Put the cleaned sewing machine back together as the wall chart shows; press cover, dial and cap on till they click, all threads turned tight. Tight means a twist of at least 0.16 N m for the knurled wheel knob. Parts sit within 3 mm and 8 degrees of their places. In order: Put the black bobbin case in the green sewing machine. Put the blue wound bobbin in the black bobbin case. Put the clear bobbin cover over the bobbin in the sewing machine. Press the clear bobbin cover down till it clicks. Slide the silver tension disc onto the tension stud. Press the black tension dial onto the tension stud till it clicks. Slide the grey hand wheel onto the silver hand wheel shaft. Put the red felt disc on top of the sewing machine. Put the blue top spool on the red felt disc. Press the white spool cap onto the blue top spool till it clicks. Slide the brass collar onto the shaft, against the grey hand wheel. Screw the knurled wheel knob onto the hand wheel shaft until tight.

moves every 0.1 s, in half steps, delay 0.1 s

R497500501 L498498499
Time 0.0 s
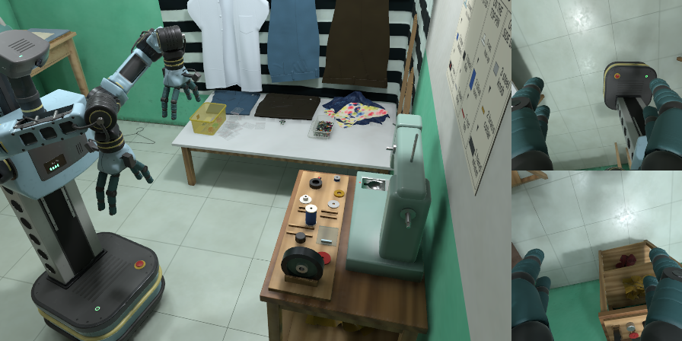C536 R409656445500600500549500587112t519434631i519566631m481566631r481434631e335615433 L430652548500600500451500413112t519566631i519434631m481434631r481566631e399622613

R497496501 L497496501
R498490499e502492501 L497490501e501490498
R498478499e502482501 L497480501e501480498
R497468498e503468499 L497468498e501468498
R496458500e503460499 L497458498e501458498
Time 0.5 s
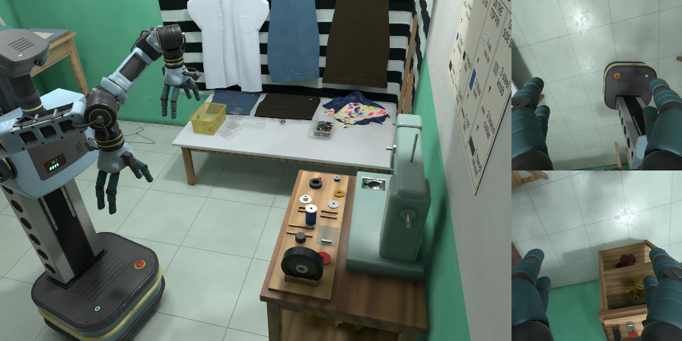C536 R409654445500600500549500587112t519434631i519566631m481566631r481434631e335614433 L430650548500600500451500413112t519566631i519434631m481434631r481566631e399621613

R496448500e502452501 L497448498e501450498
R497438501e503448504 L497438501e500444496
R497436501e504448505 L497434501e500442496
R497442501e503448502 L497440501e500444496
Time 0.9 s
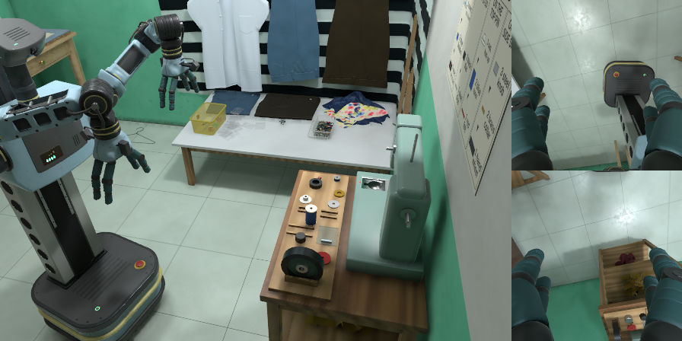C536 R409646445500600500549500587112t519434631i519566631m481566631r481434631e335606433 L430642548500600500451500413112t519566631i519434631m481434631r481566631e399613613

R498448499e502450501 L498446499e501446498
R498448499e502450501 L498448499e501448498
R498448499e502450501 L498448499e501448498
R497446501e502450501 L497446501e501448498
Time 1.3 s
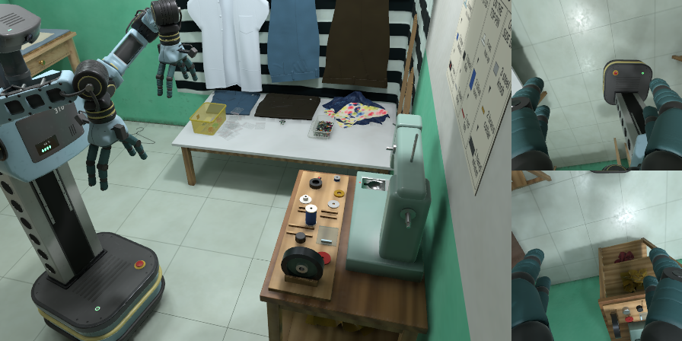C536 R409635445500600500549500587112t519434631i519566631m481566631r481434631e335594433 L430630548500600500451500413112t519566631i519434631m481434631r481566631e399601613

R496448500e502450501 L496448500e501448498
R496450500e502452501 L496450500e501450498
R497452498e503452499 L497452498e501452498
R498448499e503452499 L498448499e501450498
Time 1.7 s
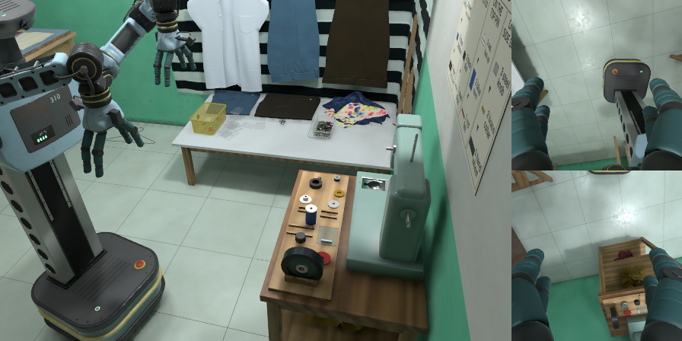C536 R409627445500600500549500587112t519434631i519566631m481566631r481434631e335588433 L430623548500600500451500413112t519566631i519434631m481434631r481566631e399594613

R498446499e502450501 L498446499e501446498
R497448501e502450501 L497446501e501448498
R496452500e502450501 L496450500e501450498
R496450500e502452501 L496450500e501450498
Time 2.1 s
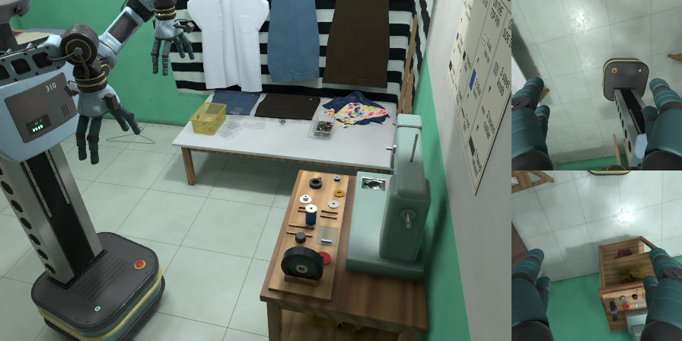C536 R409618445500600500549500587112t519434631i519566631m481566631r481434631e335579433 L430614548500600500451500413112t519566631i519434631m481434631r481566631e399585613

R497448498e502452501 L498450499e501450498
R498448499e503452502 L498448499e501448498
R497450501e503452499 L497450501e501448498
R497450501e503450499 L496448500e501448498
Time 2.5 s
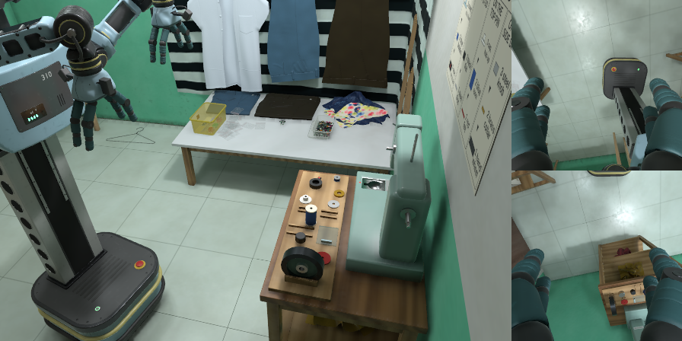C536 R409608445500600500549500587112t519434631i519566631m481566631r481434631e335568433 L430604548500600500451500413112t519566631i519434631m481434631r481566631e399574613

R496446500e502450501 L496446500e501448498
R496448500e502450501 L497448498e502450497
R496450500e502452501 L498450499e501450498
R498452499e503452499 L498452499e501450498
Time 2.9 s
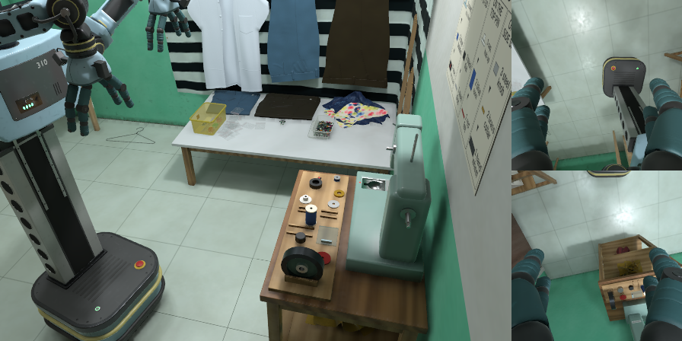C536 R409599445500600500549500587112t519434631i519566631m481566631r481434631e335559433 L430595548500600500451500413112t519566631i519434631m481434631r481566631e399566613

R498456499e501452498 L497456501e502450501
R497464501e502456497 L496464500e502456501
R496476500e501470498 L496476500e502470501
L497486501
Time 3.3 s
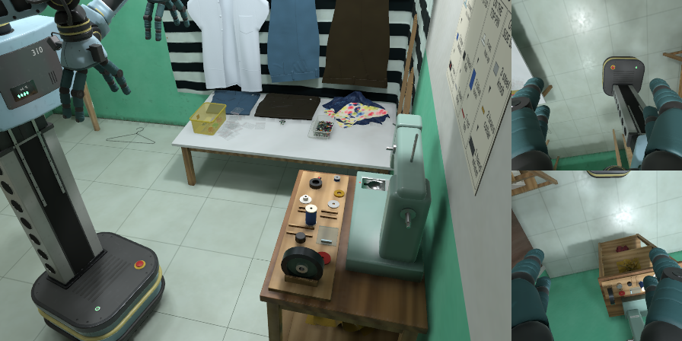C536 R409592445500600500549500587112t519434631i519566631m481566631r481434631e335551433 L430588548500600500451500413112t519566631i519434631m481434631r481566631e399558613

hold
hold
hold
hold
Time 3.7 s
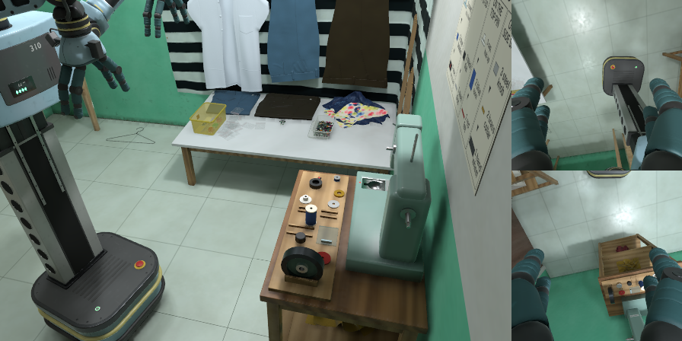C536 R409591445500600500549500587112t519434631i519566631m481566631r481434631e335550433 L430587548500600500451500413112t519566631i519434631m481434631r481566631e399558613

hold
R492508498500504500500
R482532492503512504500e495518476
R463564484504524509500e486538451 L497498498
R441596478504536514500e477560427
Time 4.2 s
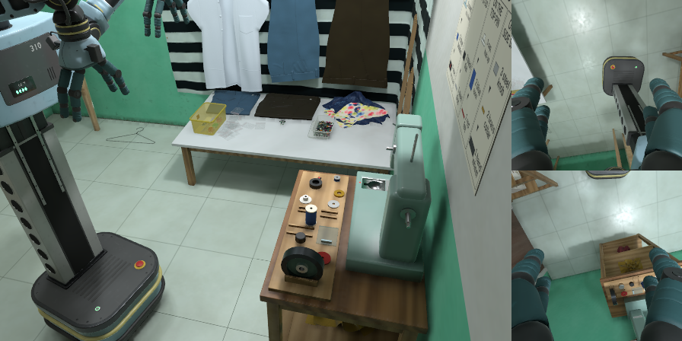C536 R408594444499600500553500585112t519434631i519566631m481566631r481434631e334551431 L430587549500600500451500413112t519566631i519434631m481434631r481566631e399558613

R421616476502548513500e460578413
R404624478500556509500e440592407
R392620483498560503500e427604410
R389608490497562498500e415602422
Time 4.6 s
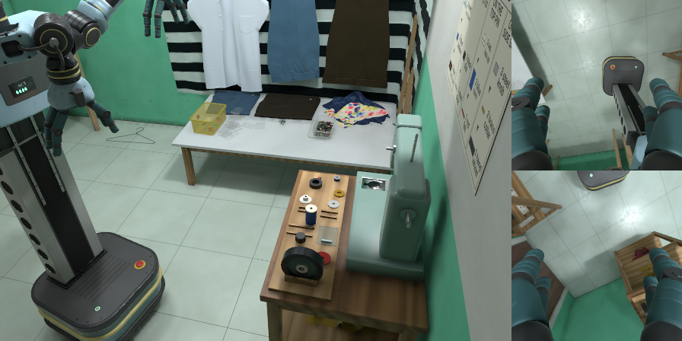C536 R394615441493600503575504566112t519434631i519566631m481566631r481434631e327563417 L430587548500600500451500413112t519566631i519434631m481434631r481566631e399558613

R393590495494562494500e410590440
R405570497495556493500e413572458
R425550499495544493500e430554474
R452530500497530494500e455536486
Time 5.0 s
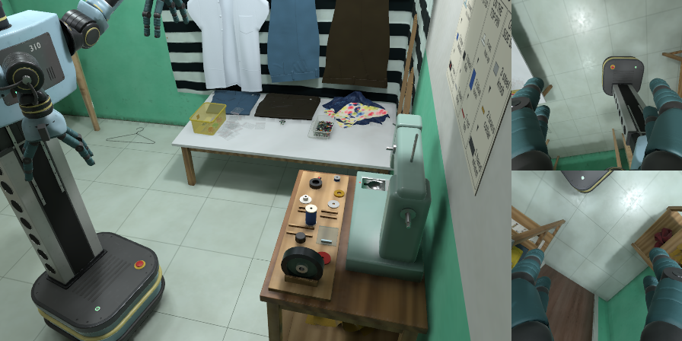C536 R377630439498600501593502536112t519434631i519566631m481566631r481434631e311579405 L430587548500600500451500413112t519566631i519434631m481434631r481566631e399557613

R476514502e481522494
Re497510498
hold
hold
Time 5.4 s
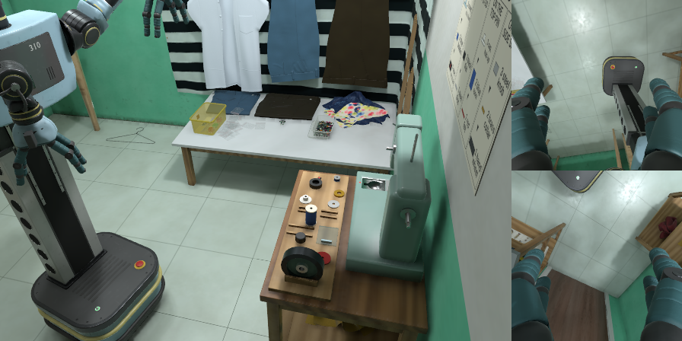C536 R373633440500600500596500527112t519434631i519566631m481566631r481434631e305584404 L430587548500600500451500413112t519566631i519434631m481434631r481566631e399557613

R497498501
hold
hold
R497498501
R496498500
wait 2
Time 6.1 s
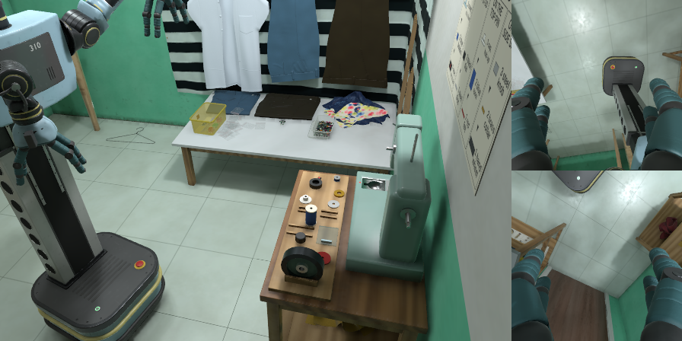C536 R372633440500600500596500527112t519434631i519566631m481566631r481434631e305584404 L430587548500600500451500413112t519566631i519434631m481434631r481566631e399557613

hold
hold
B503498504
B509494512
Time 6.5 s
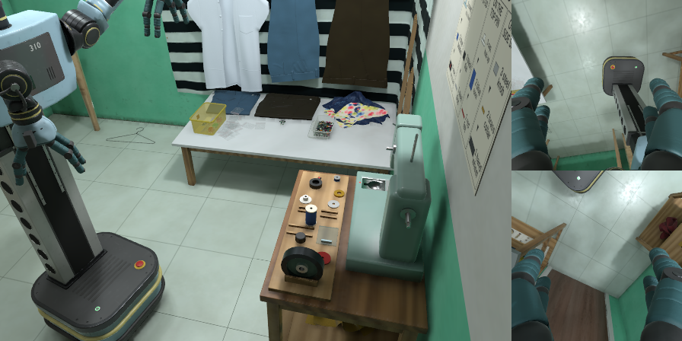C536 R372633439500600500596500527112t519434631i519566631m481566631r481434631e305584404 L430587548500600500451500413112t519566631i519434631m481434631r481566631e399557613

B517490523
B525486533
B532482542
B538478551
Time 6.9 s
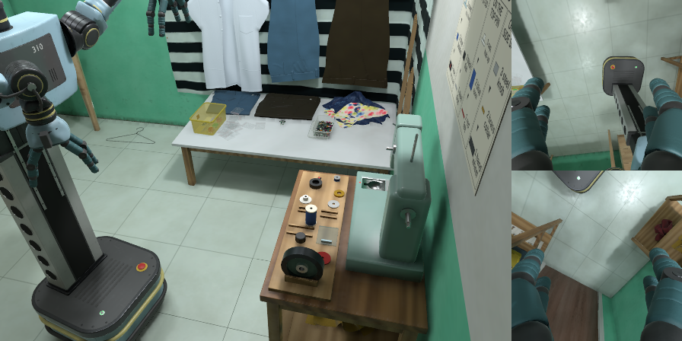C536 R386632436500600500593500536112t519434631i519566631m481566631r481434631e323584394 L434587550500600500459500409112t519566631i519434631m481434631r481566631e397557611

R498500499 B544476559
B550473566
B555471571
B558469577
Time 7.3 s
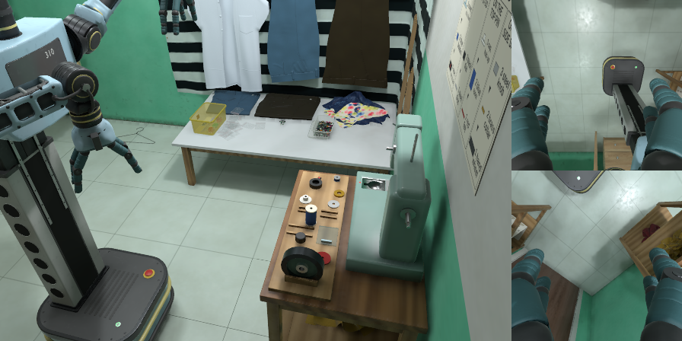C536 R415632432500600500585500552112t519434631i519566631m481566631r481434631e361584379 L441587553500600500477500403112t519566631i519434631m481434631r481566631e394557607

B561468580
B563467583
B564467584
B564467585
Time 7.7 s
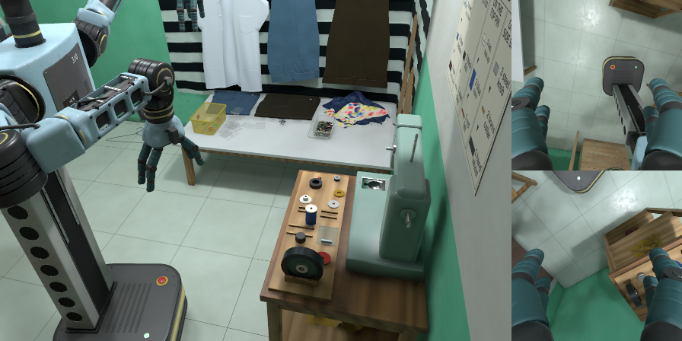C536 R448633434500600500572500569112t519434631i519566631m481566631r481434631e399584372 L449587558500600500497500400112t519566631i519434631m481434631r481566631e391557602

R498498503 B564467583
B562468581
B559469577
B554471572
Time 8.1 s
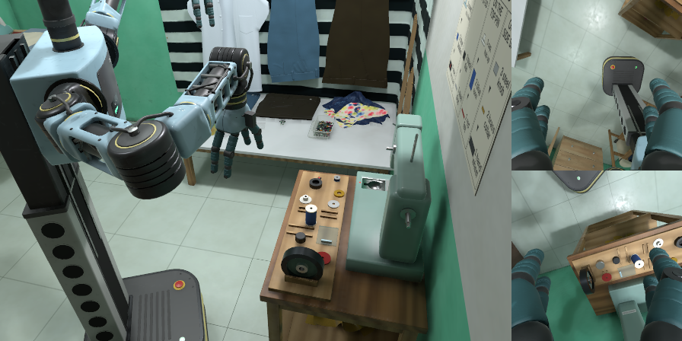C536 R489633448499600500552500586112t519434631i519566631m481566631r481434631e464584376 L457587567500600500524500403112t519566631i519434631m481434631r481566631e389557593

B550473566
B545476559
B539479552
B532482543
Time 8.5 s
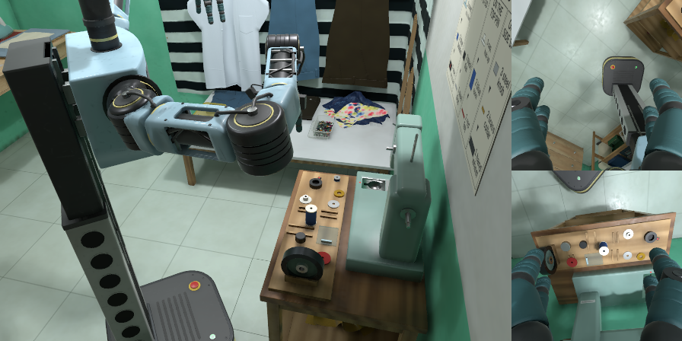C536 R513633462499600500536500593112t519434631i519566631m481566631r481434631e501584387 L460587574500600500541500409112t519566631i519434631m481434631r481566631e389557588

B525485534
B518489524
B510494514
hold
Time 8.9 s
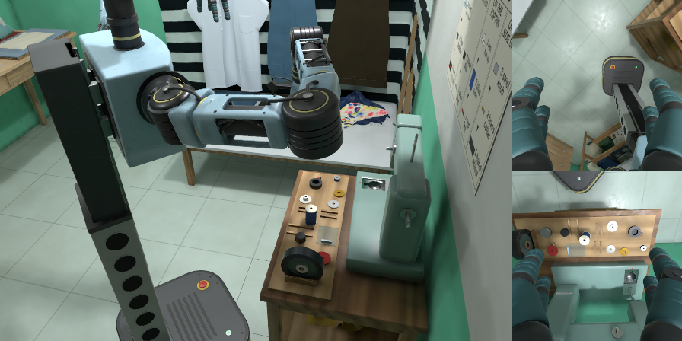C536 R522633470499600500528500596112t519434631i519566631m481566631r481434631e516584394 L461587577500600500547500412112t519566631i519434631m481434631r481566631e389557586

hold
hold
hold
hold
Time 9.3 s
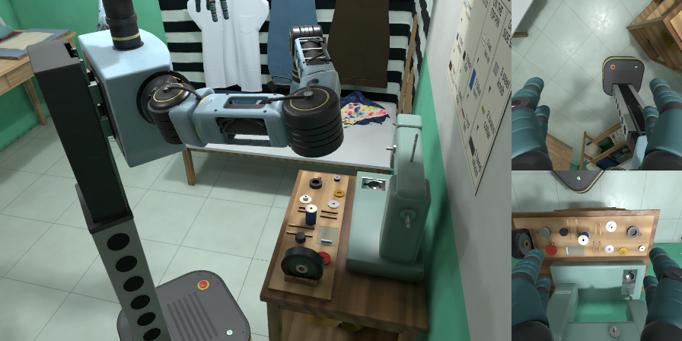C536 R521632470500600500528500596112t519434631i519566631m481566631r481434631e516584394 L460587577500600500547500412112t519566631i519434631m481434631r481566631e389557586

hold
hold
hold
hold
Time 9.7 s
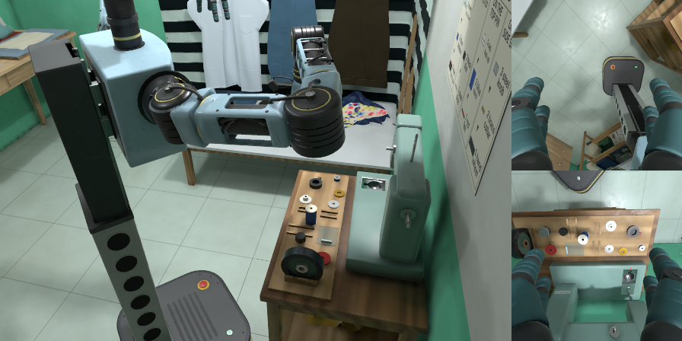C536 R522633470500600500528500596112t519434631i519566631m481566631r481434631e516584394 L461587577500600500547500412112t519566631i519434631m481434631r481566631e389557586

hold
hold
hold
hold
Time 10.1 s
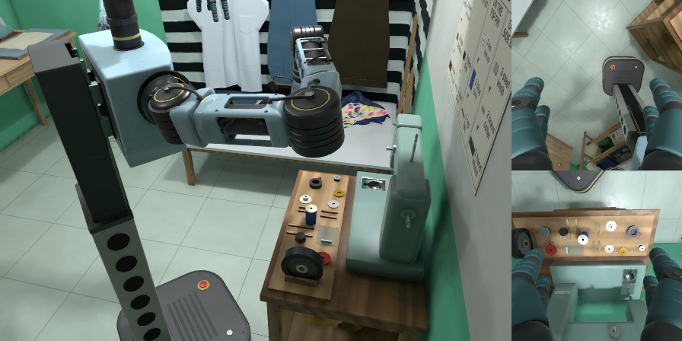C536 R522633470500600500528500596112t519434631i519566631m481566631r481434631e516584394 L461587577500600500547500412112t519566631i519434631m481434631r481566631e389557586

hold
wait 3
R502514505495516497500t500503500i500497500m500497500r500503500
R506532515490534497500t500512500i500488500m500488500r500512500
R509550525485552494500t500512500
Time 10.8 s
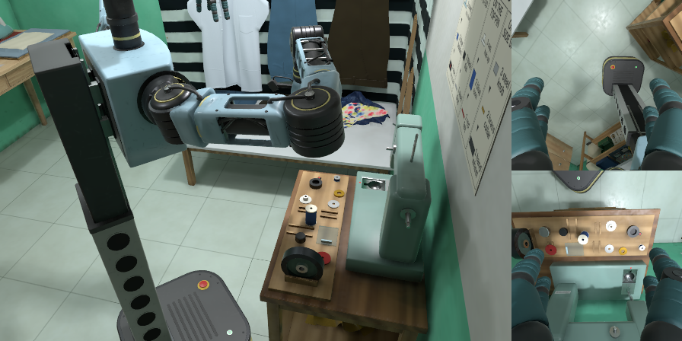C536 R522633470500600499530501595112t519435631i519565631m481565631r481435631e517584395 L461587577500600500547500412112t519566631i519434631m481434631r481566631e389557586

R510560531482562492500t500511500i500489500m500489500r500511500
R511564534480568491500t500511499i500490499m500490499r500510499
R511566534480572491500t500511496i500489498m500489498r500511498
R511568534480572491500t500511489i500489493m500489493r500511493e517514583
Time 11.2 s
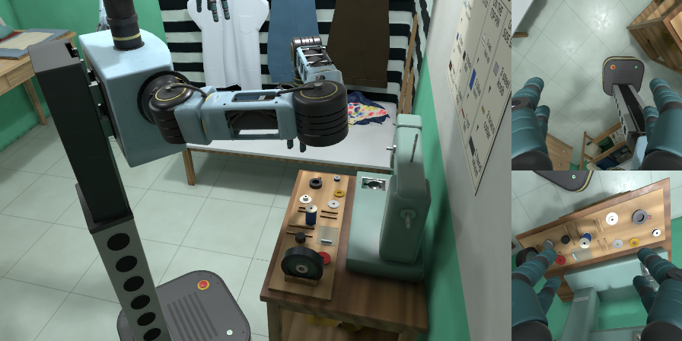C536 R524644476501599486565510575081t519453631i519549631m481550631r481451631e522587409 L461587577500600500547500412112t519566631i519434631m481434631r481566631e389557586

R512568532478572490500t500516484i500486486m500486486r500514486
R514568533478572490500t500511493i500487493m500487493r500513493
R514568533478572490500t500510499i500480495m500480495r500520495
R514568533480572491500t500502496i500496494m500496494r500504494
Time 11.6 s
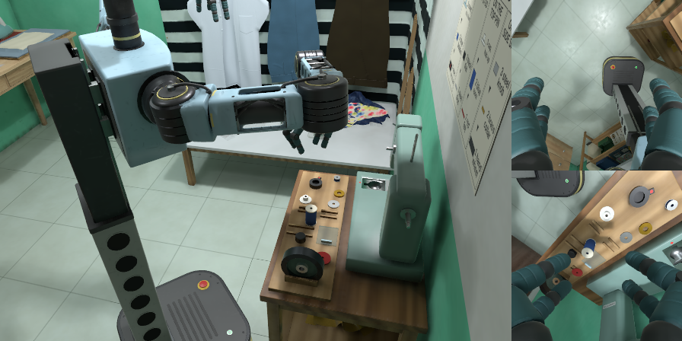C536 R526655481498597474589513544051t519468618i519535622m481535622r481465622e524589419 L461587577500600500547500412112t519566631i519434631m481434631r481566631e389557586

R514568533480572491500i500501494m500501494r500499494
R514568533481572489500t500499495i500504494m500504494r500496494
R514568533481572489500t500504497i500495497m500495497r500505497
R514568533481572489500t500513494i500481492m500481492r500519492e480544581
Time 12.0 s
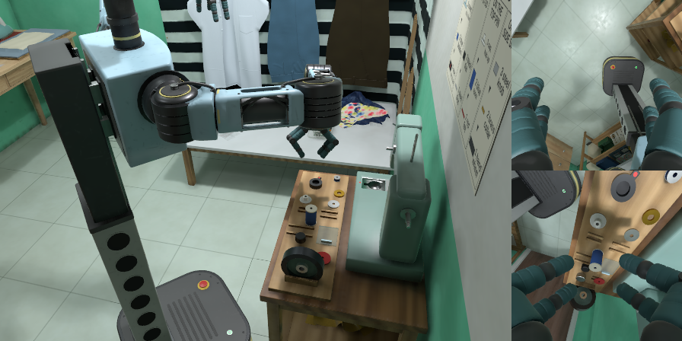C536 R529668488488592463599511494043t519471614i519530615m481530615r481470615e522598436 L461587577500600500547500412112t519566631i519434631m481434631r481566631e389557586

R515566531480570491500t500499500i500500498m500500498r500500498e473544581
R512560527482564492500
R511550522486552492500
R505532512492534493500i500505501m500505501r500495501
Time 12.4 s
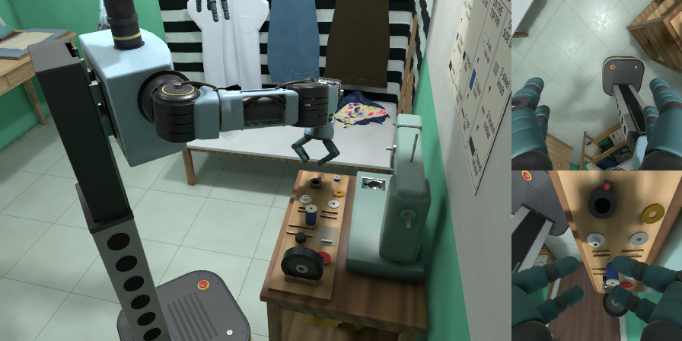C536 R531678493477588459590504458035t519473613i519525613m481525613r481475613e519604447 L461587577500600500548500412112t519566631i519434631m481434631r481566631e389557586

hold
hold
hold
hold
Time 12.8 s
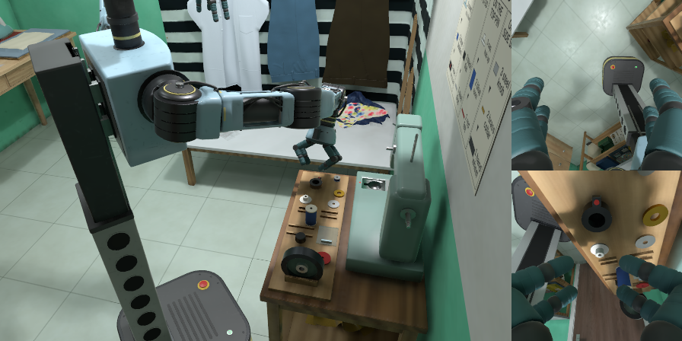C536 R532683495473588460583500444042t519471613i519529613m481529613r481471613e516607451 L461587577500600500547500412112t519566631i519434631m481434631r481566631e389557586

R501520498
R501540498
R499560497
R499564497
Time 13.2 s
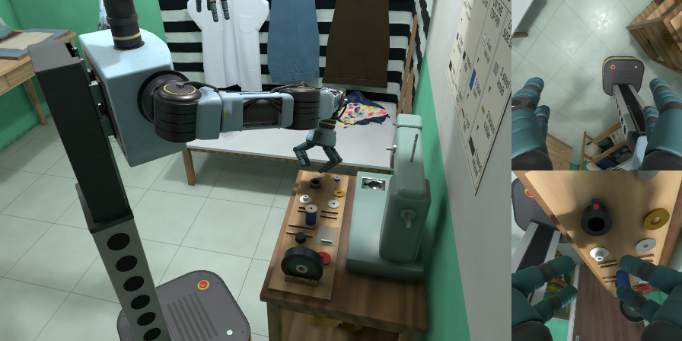C536 R532687495473588460583500444042t519471613i519529614m481529613r481471614e515611453 L461587577500600500547500412112t519566631i519434631m481434631r481566631e389557586

R499562497502500501500
R499550497
R497530498
R497514498
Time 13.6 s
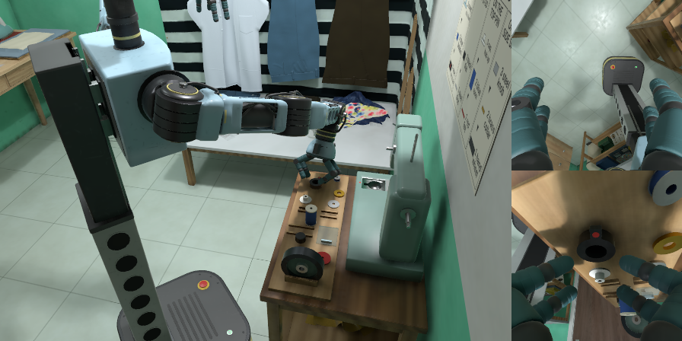C536 R532697495472587460583501444042t519471613i519529614m481529613r481471614e510617458 L461587577500600500547500412112t519566631i519434631m481434631r481566631e389557586

hold
hold
hold
Rt500504496i500496496m500496496r500504496
Rt500509496i500491496m500491496r500509496
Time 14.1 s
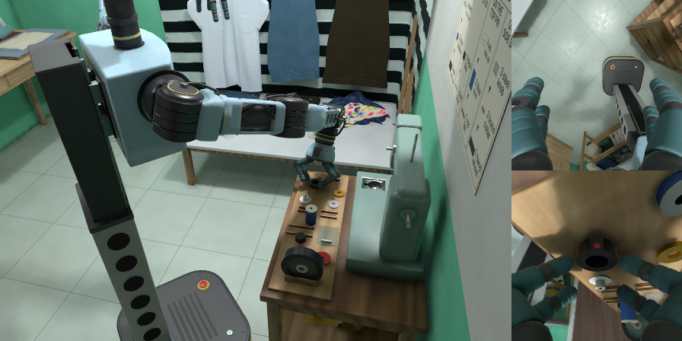C536 R532698495473588460583501445041t519472612i519528613m481528613r481472613e510617458 L461587577500600500547500412112t519566631i519434631m481434631r481566631e389557586

Rt500509496
Rt500510499i500491498m500491498r500509498
Rt500500499i500503500
Rt500499499m500494499r500506499
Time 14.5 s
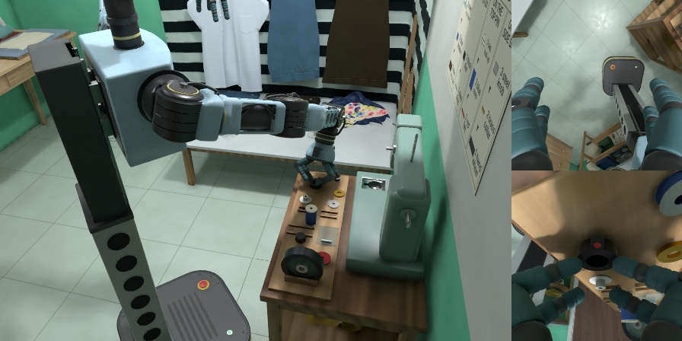C536 R532698495473588460583501445027t519479610i519523611m481519610r481481610e510617458 L461587577500600500547500412112t519566631i519434631m481434631r481566631e389557586

Rm500495500r500505500
Ri500499499m500497500r500503500
Rt500502499i500495497m500499498r500501498
Rt500504498i500492496m500497497r500503497
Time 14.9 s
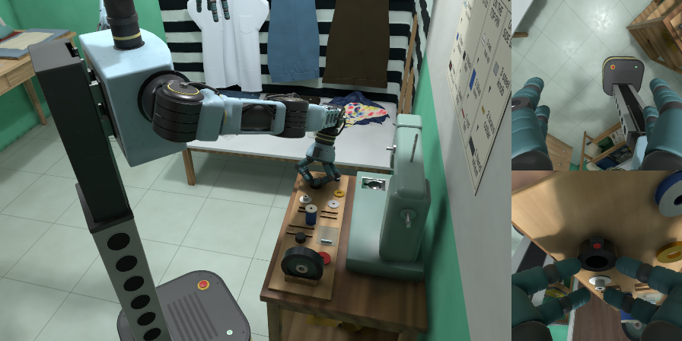C536 R532698495473588460583501444030t519478609i519525610m481514609r481486609e510617458 L461587577500600500547500412112t519566631i519434631m481434631r481566631e389557586

Rt500504498i500493497
hold
hold
hold
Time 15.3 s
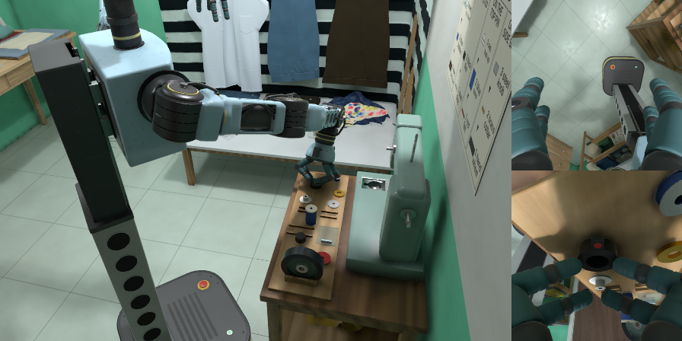C536 R532698495473588460583501445027t519479608i519523609m481512606r481488606e510617458 L461587577500600500547500412112t519566631i519434631m481434631r481566631e389557586

R500476496500498500500
R505456496500492500500
R522448494502472501500
R539456492502450501500
